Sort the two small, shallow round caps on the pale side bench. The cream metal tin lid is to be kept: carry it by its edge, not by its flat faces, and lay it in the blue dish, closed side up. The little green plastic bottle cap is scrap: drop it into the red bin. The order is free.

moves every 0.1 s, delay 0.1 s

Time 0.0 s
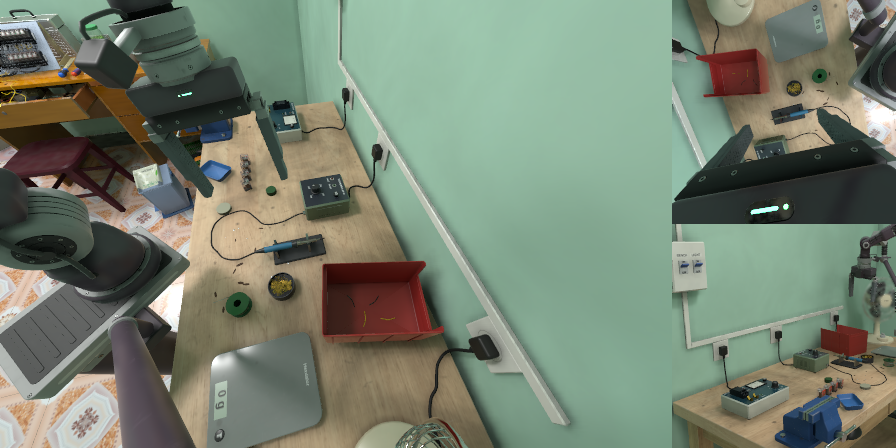C556 R465565314514598490403512481110e403480293

hold
R494505504497498500500
R486513511492495501500
R476522519486491500500
R468529525482487499500
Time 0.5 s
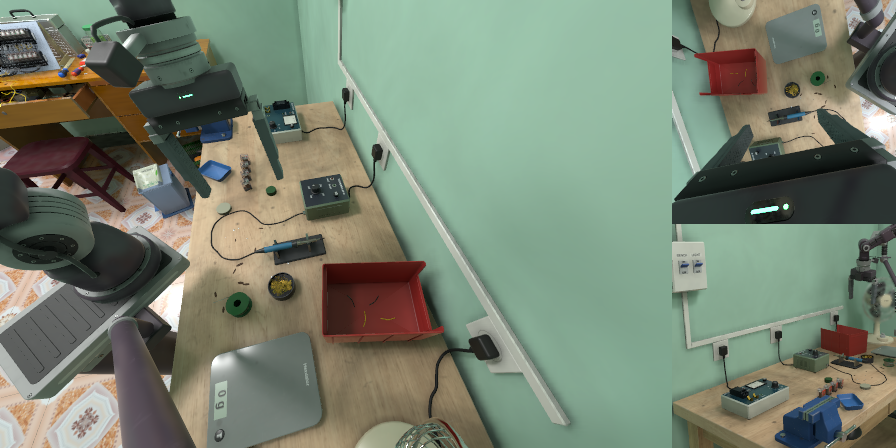C556 R462569317514598483403510476110e403480294

R463533530480483497500
R463535532480481495495
R462537534481479493500
R463537534483477491485
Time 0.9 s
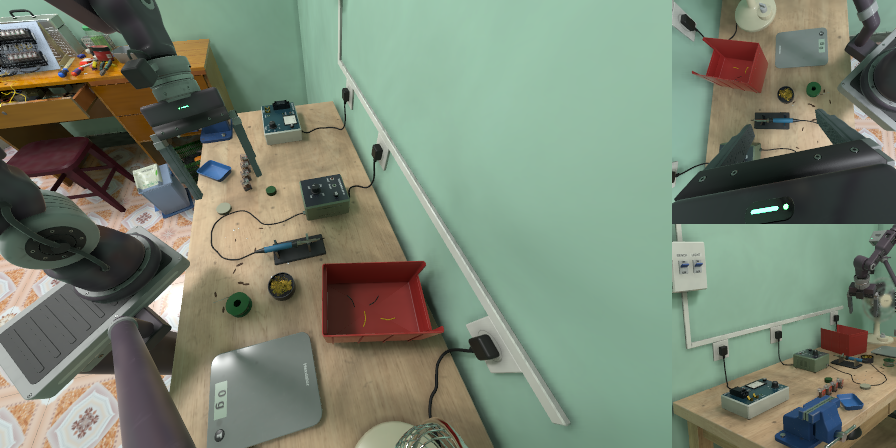C556 R447582329527588461412505452105e410482308

R463537535486474490500
R464537536488473490483
R463538536491471490500
R463539535493470490490
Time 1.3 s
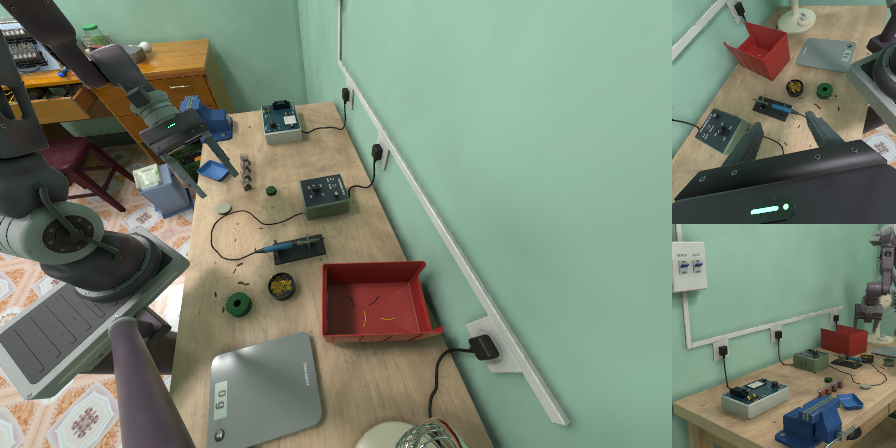C556 R432598344557572461440504420073e406496342

R462541535495468491500
R463541533496467493500
R464541530497467496500
R465540527498468498500
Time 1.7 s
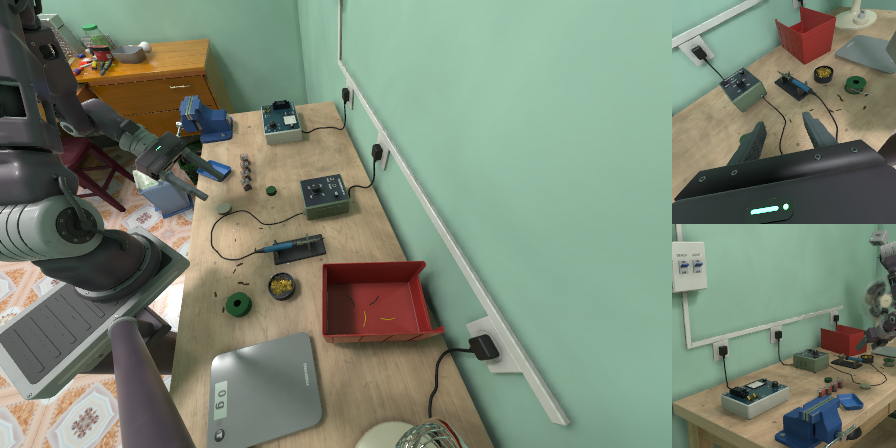C556 R419613356576562483475503403063e392510356

R469537521499470499500
R474534516499473500500
R480528510498479502500
R486522507498484502500
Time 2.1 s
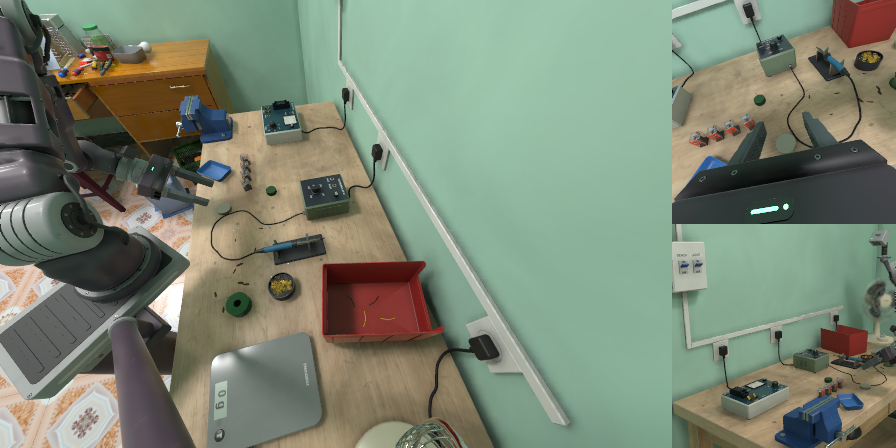C556 R406628364578561514517501401063e373527363

R492514503499489502500
R496507501
hold
hold
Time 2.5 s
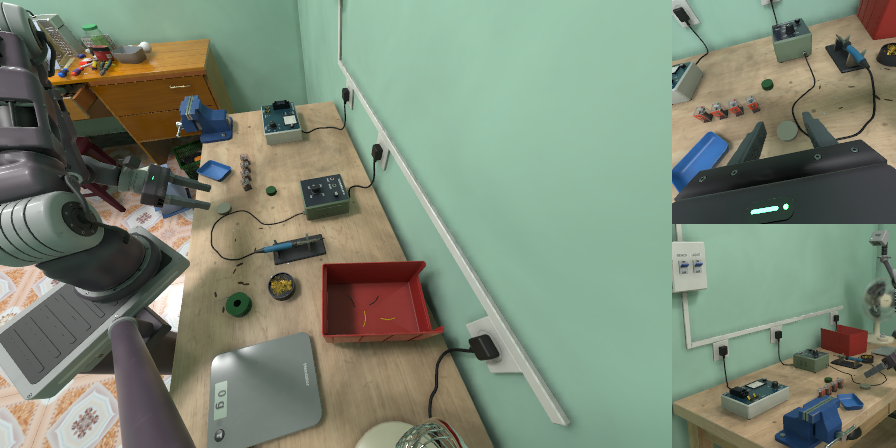C556 R404632365576562521526500404063e371530363

R501501501
R507510503
R513520506
R515525506
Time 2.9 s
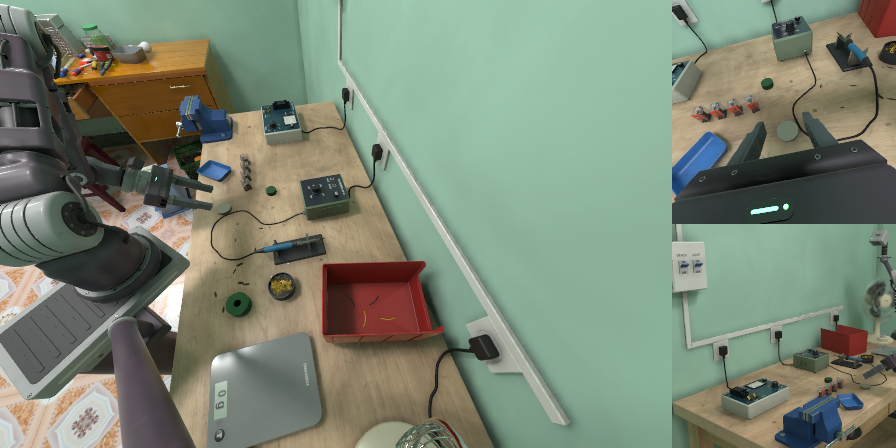C556 R406634366576562520526500403063e371532364

R511526505
R506522503
R503516501
R501508500
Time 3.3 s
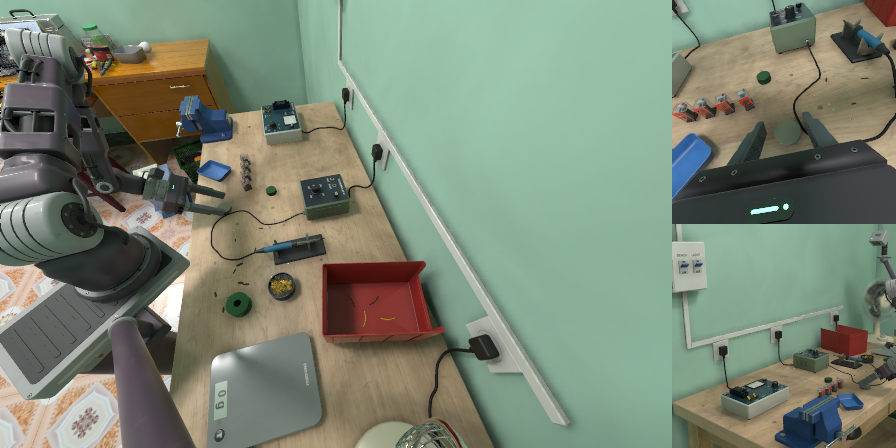C556 R410644368576562520526500403063e373543369

hold
hold
R500500500500500500481
hold
hold
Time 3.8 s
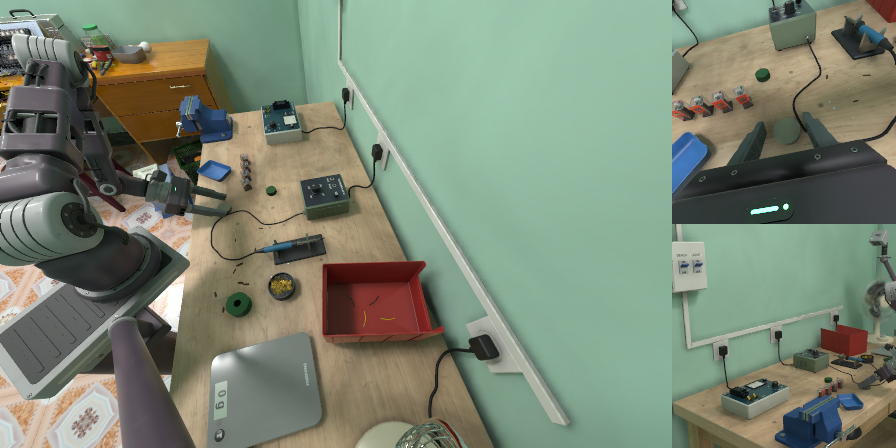C556 R410645368576562521526500403061e373543369

hold
R500498500
R500489500
R500479500
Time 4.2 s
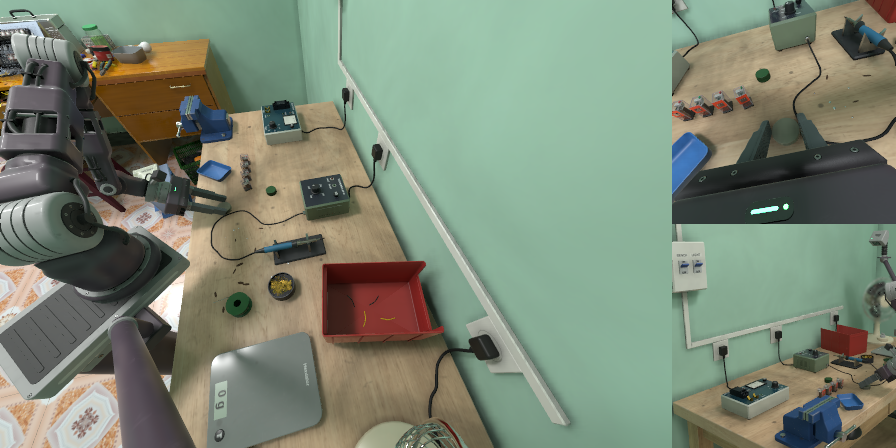C556 R410645368576562521526500403046e373543369

R499473500
R500474500
R500483500
R501493500
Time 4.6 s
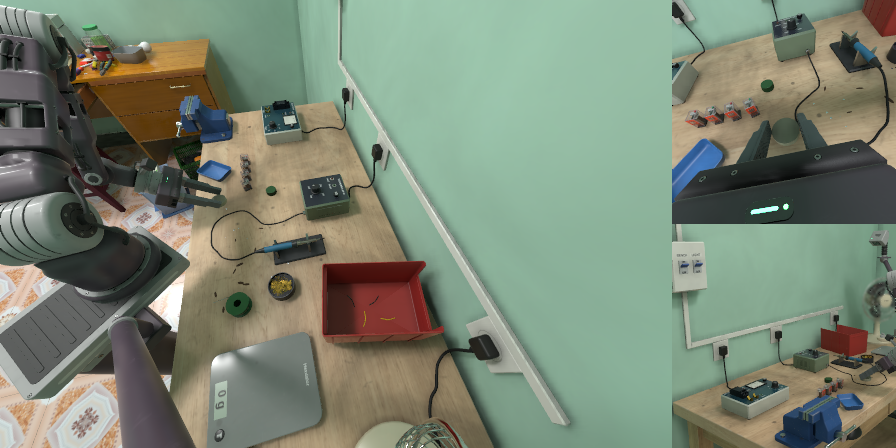C556 R410634367575563521526500404046e375532366

hold
hold
hold
R493498510500498500500
R487496522500494500500
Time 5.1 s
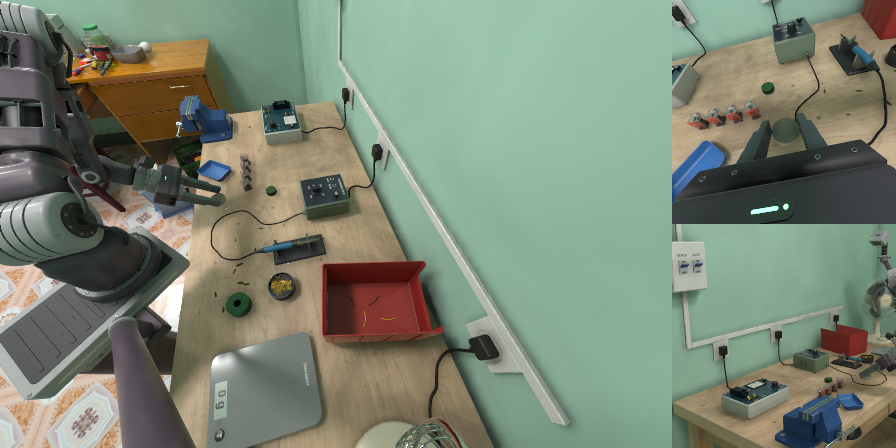C556 R409634369575562521527500404046e375531365

R481496533500486500500e499498499
R478498538500478500500
R477499539500473500500
R477500538501471500500
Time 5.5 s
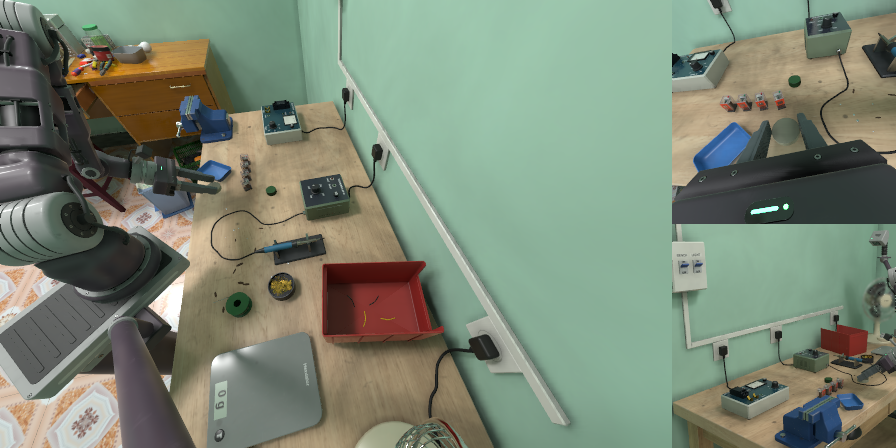C556 R401633383568562539551499414046e374531365

R478500536501471500500
R478501535500471500500
R477502534500474500500
R478503533500479501500
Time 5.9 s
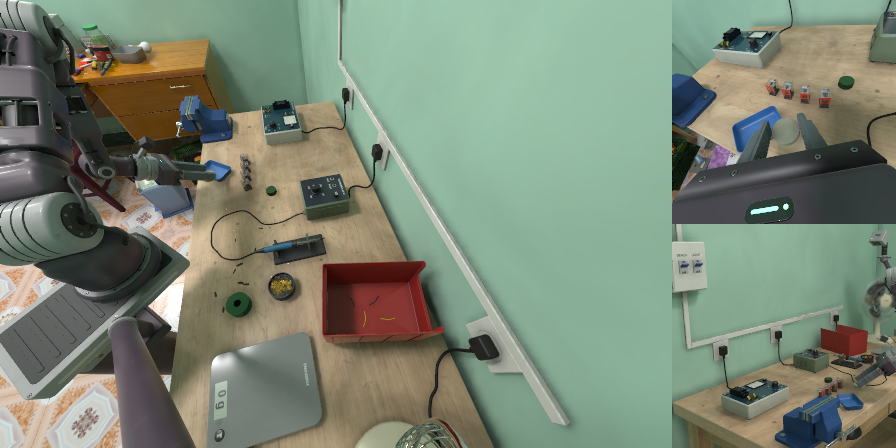C556 R392633397549562562579499439046e377531366

R481504529500487501500
R486504522500493501500
R492503512
hold
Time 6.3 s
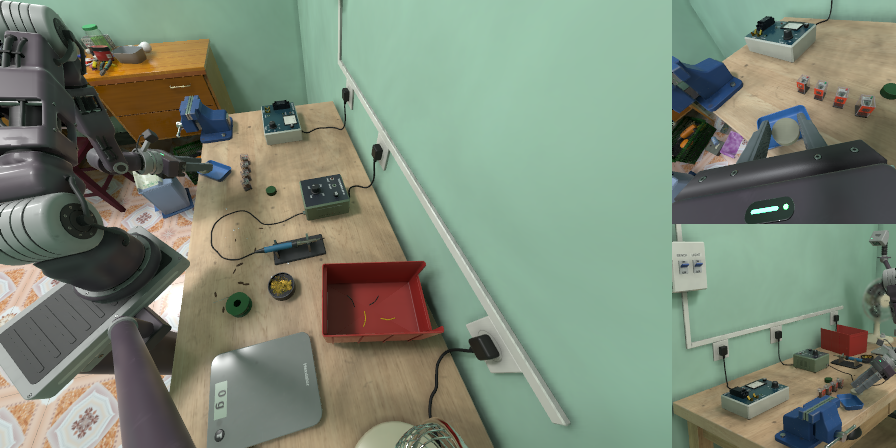C556 R387634406541562567586500448046e379532367

R500500501
hold
hold
R504506508501496500500
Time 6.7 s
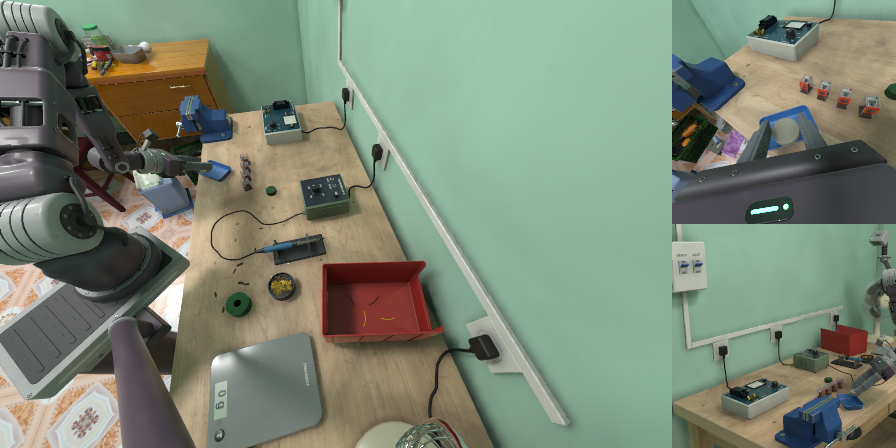C556 R386634407540563567586500449046e379532367

R508512514501492500500
R509519514500492500500
R506520509500494500500
R503518505
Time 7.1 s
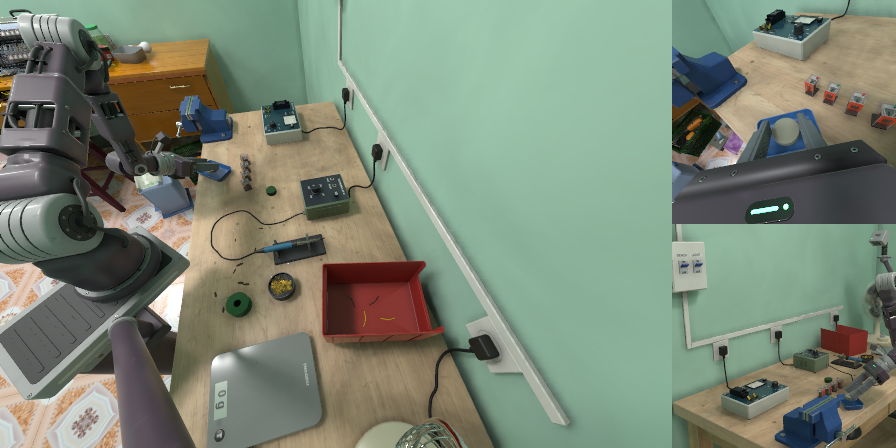C556 R389640411534562570590500456046e383537370

R501513502500499500509
R500507500
hold
hold
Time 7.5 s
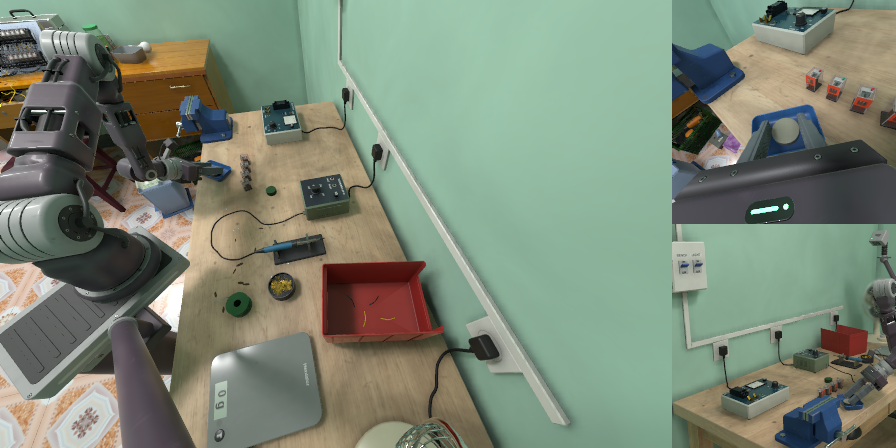C556 R390644412533562571591500458046e384542372

hold
hold
hold
hold
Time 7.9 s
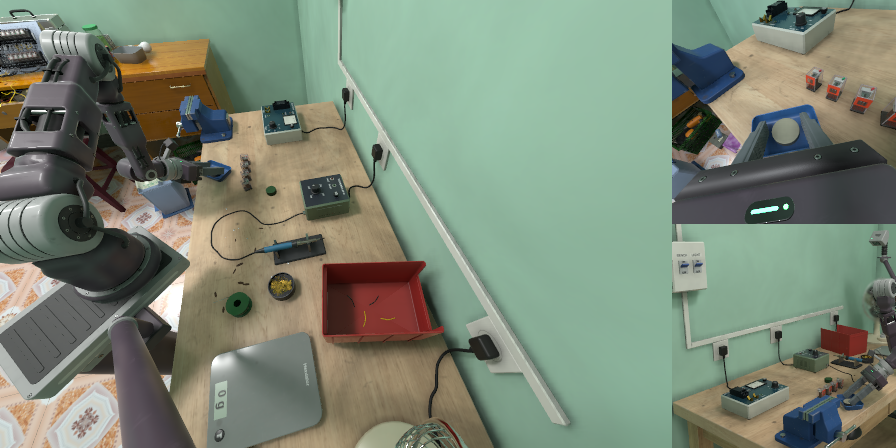C556 R390644412533562571591500458055e384542372

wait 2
R500488500
R503474499500501500496
R516463492499506500500
R531462485499512500500
R545473478499520501500
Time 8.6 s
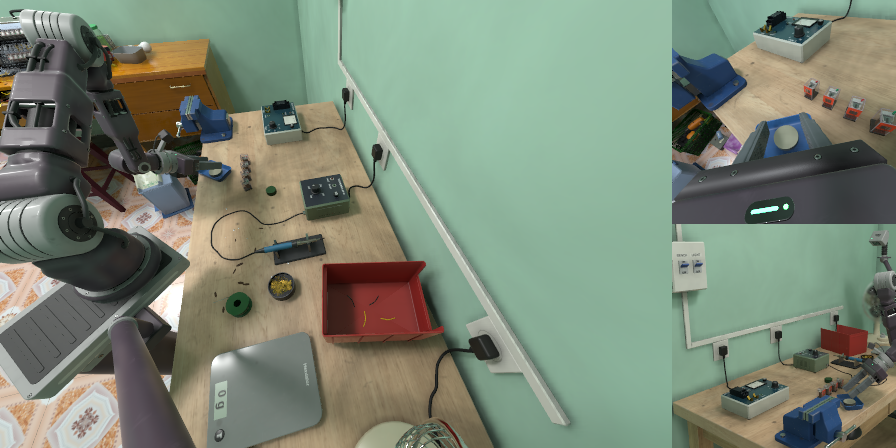C556 R392635411535562570589500455051e386533369

R553487473499527501500
R556495471499531501500
R553498471499531500500
R553500471499530500500
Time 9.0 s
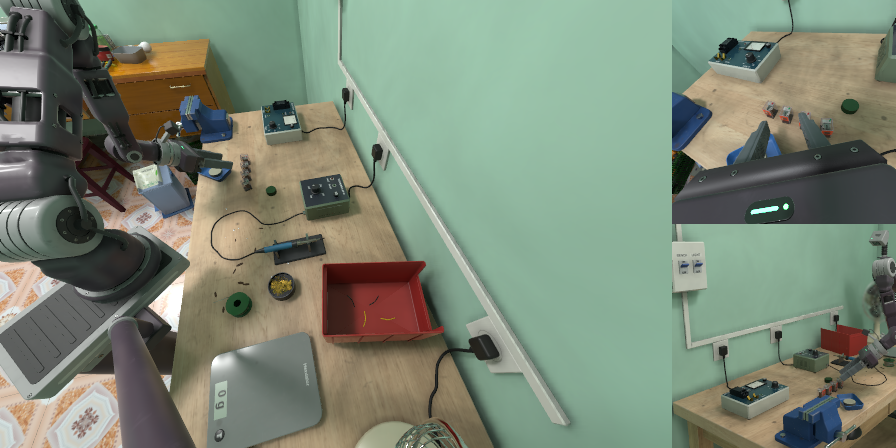C556 R414628399557565551567501426051e393523366

R552503471499528501500
R549507473499523501500
R542511477499516500500
R532513482499509500500
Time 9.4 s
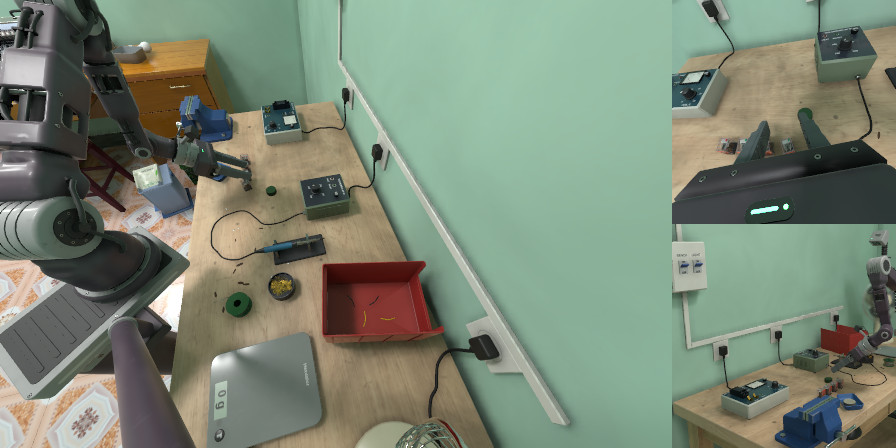C556 R433629388570566529538501408051e401524367

R523513488
R512508494
hold
hold
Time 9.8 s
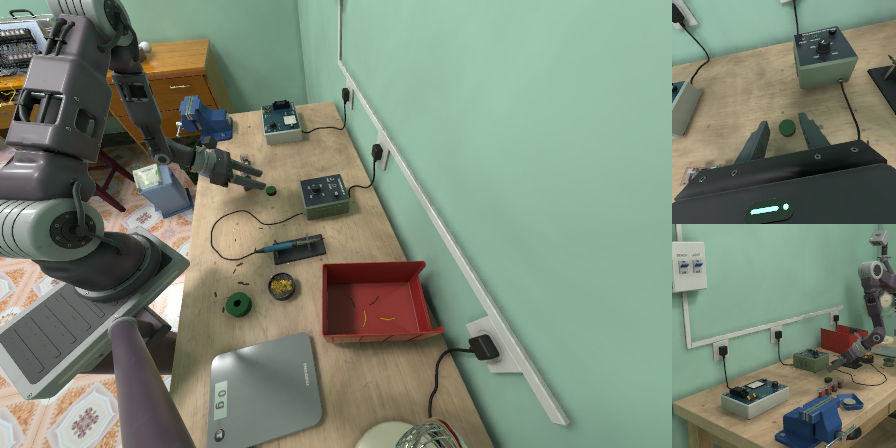C556 R441634384571566525533500406051e406527368

R500500500
hold
R504505502
R510514505
R514521507
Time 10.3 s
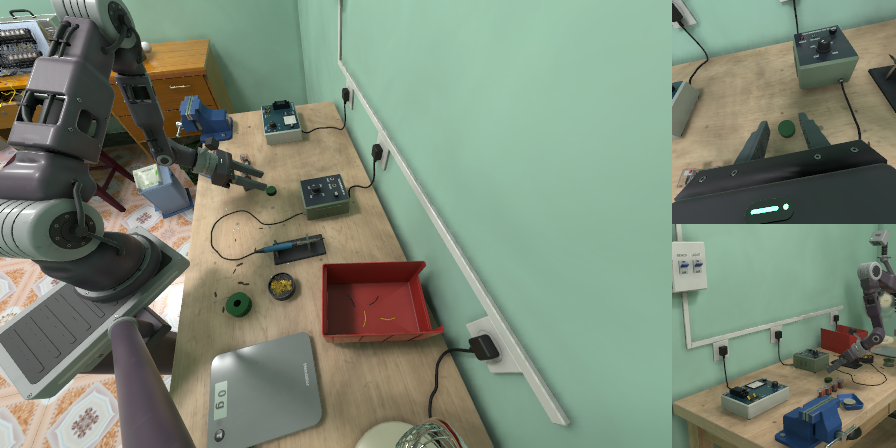C556 R442635384571566525533500406051e407528369

R513524506
R509522504
R504518502
R501511501
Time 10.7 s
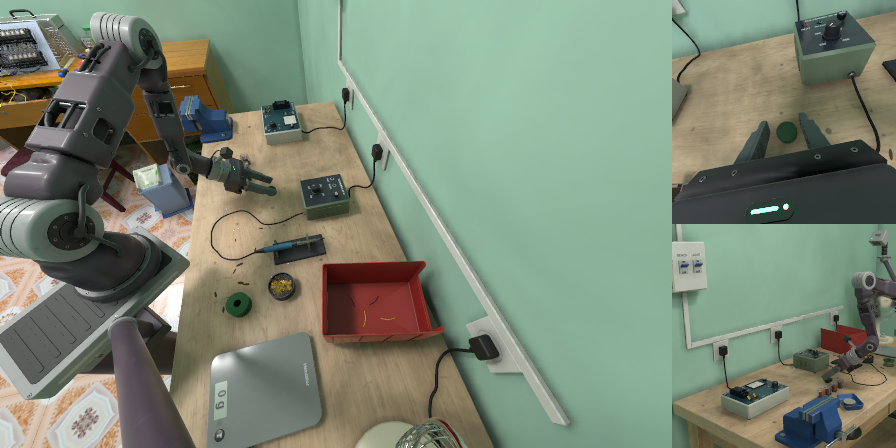C556 R447645387571566525533500406051e411538372

hold
R500501500
R500500500500500500482
hold
hold
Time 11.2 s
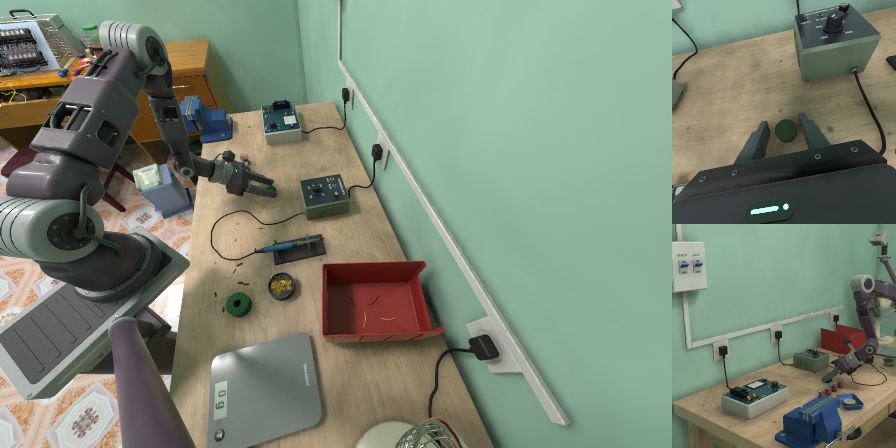C556 R447646387571566525533500406051e411540373

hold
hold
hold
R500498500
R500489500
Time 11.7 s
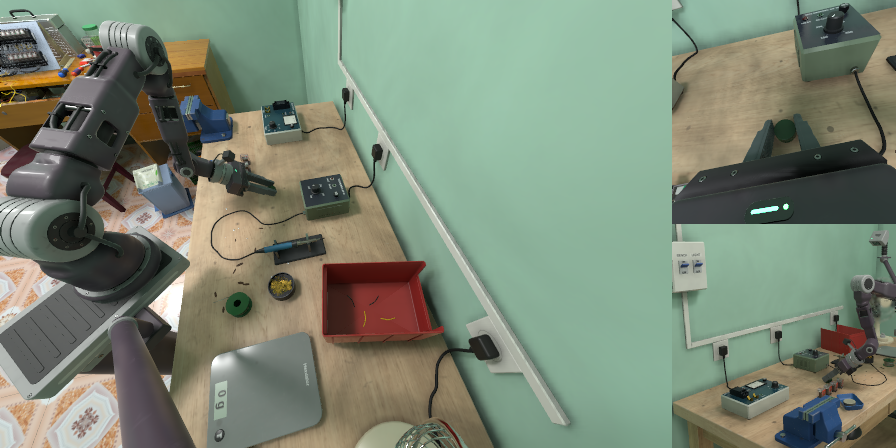C556 R447646387571566525533500406034e411539373

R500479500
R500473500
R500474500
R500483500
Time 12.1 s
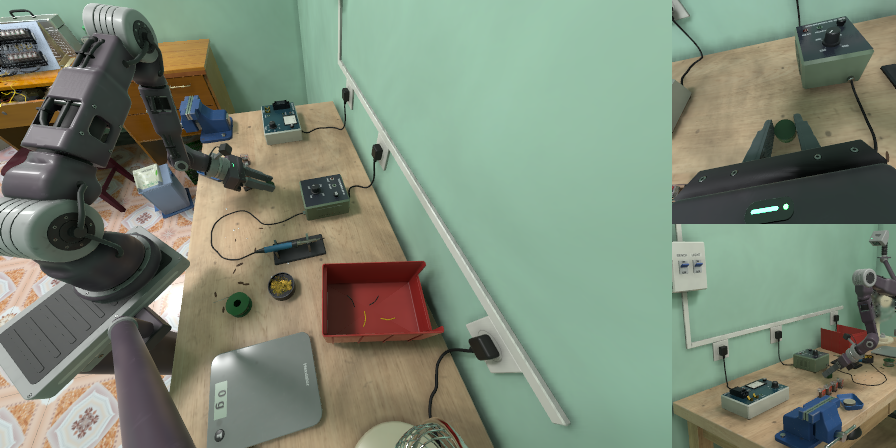C556 R447637387571566525533500406035e411530369

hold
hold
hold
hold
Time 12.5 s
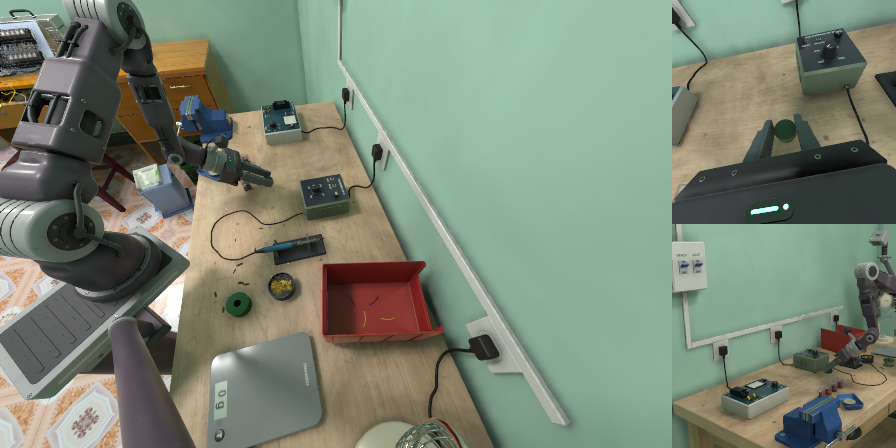C556 R447635387571566525533500406035e411528368

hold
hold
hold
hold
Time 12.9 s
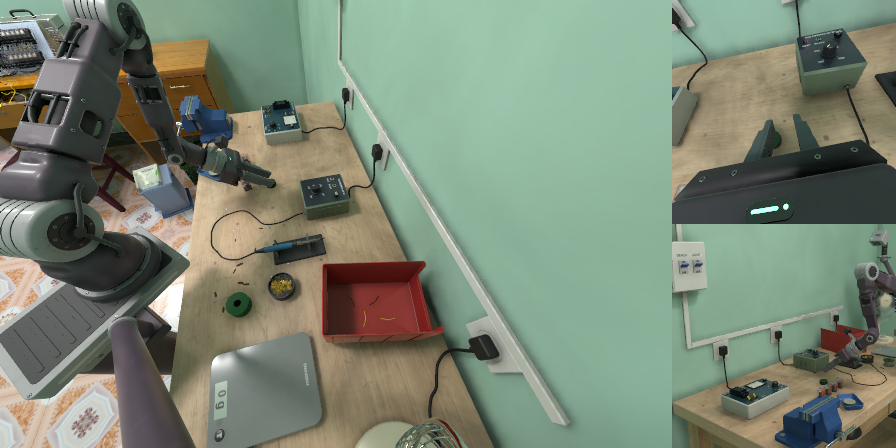C556 R447635387571566525533500406033e411528368

R500500501500500500518
R499501508
R497502516
R496507519501500499500
